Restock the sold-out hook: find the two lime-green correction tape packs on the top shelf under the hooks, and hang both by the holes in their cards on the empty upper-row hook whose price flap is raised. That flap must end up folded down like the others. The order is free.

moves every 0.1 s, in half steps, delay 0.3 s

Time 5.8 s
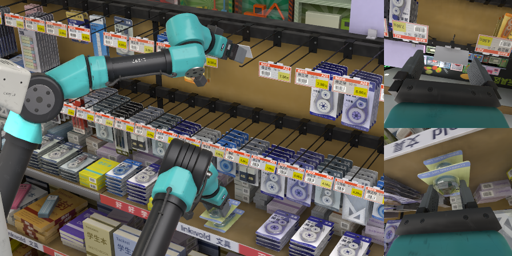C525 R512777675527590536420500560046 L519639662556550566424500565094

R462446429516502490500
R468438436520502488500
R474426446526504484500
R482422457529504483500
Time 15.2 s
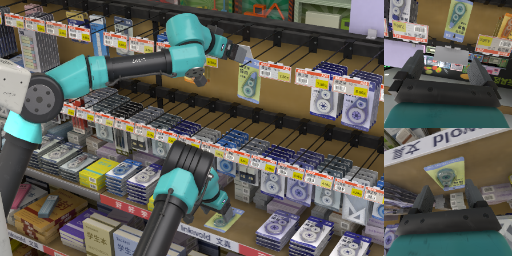C525 R513781676526590536420499560068 L519639662556550566424500565094

hold
hold
R503510499500500500497
R504518500500500500494
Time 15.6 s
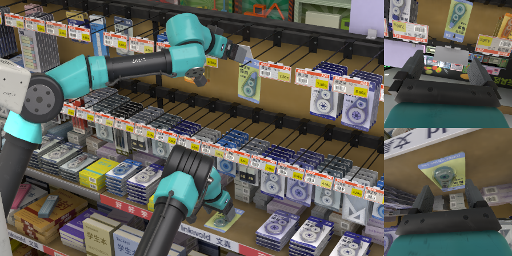C525 R514782678527589536420500560068 L519639662556550566424500565094

R506520501500502500500
R506518501
R503514499
R500508500
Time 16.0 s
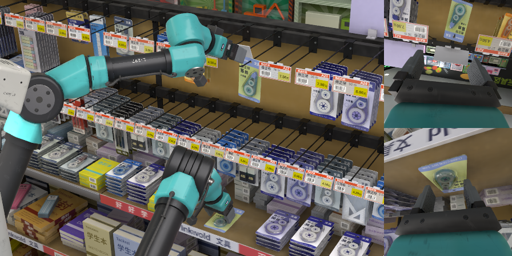C525 R515784678527590536420500560062 L519639662556550566424500565094

R500504500
hold
hold
R500500500500500500478
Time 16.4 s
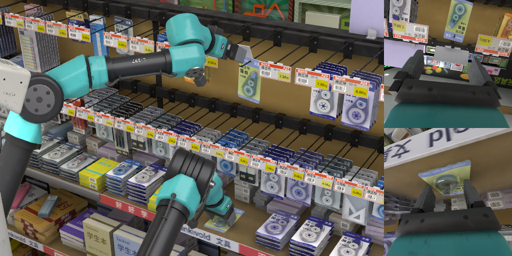C525 R516787678527589536421500561062 L519639662556550566424500565094

hold
hold
hold
hold
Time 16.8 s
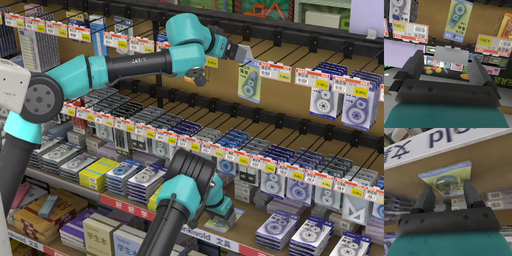C525 R516788678527589536421500561060 L519639662556550566424500565094

hold
R498498499
R498488499
R496476495
R489466486
